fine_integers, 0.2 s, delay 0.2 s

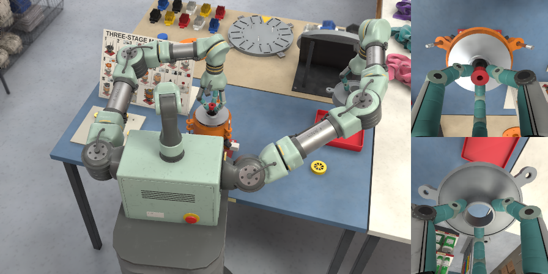R 460 -570 1145, 0 0 -100, -32 -95 0, 43, tips 0 -30 145, 25 14 145, -26 14 145. L 434 -76 1048, -12 3 -99, -35 93 7, 21, tips 0 20 146, 17 -9 145, -16 -8 145. Base. Camera -789 -188 2211, 67 8 -74, 11 -99 0
45977,-56958,114546,-30985,5032,-53,4289,0,-2966,14507,2494,1419,14512,-2632,1435,14515,43370,-7579,104831,5483,-29730,-722,2148,0,1980,14576,1660,-868,14523,-1582,-790,14548,0,0,0

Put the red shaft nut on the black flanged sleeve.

45963,-56963,114582,-30977,5031,-52,2822,-100,650,12500,-1092,-788,11819,1593,-1532,10715,43295,-7559,104402,5467,-29717,-744,663,0,536,13913,15,196,13610,-17,137,13685,0,-5,-4
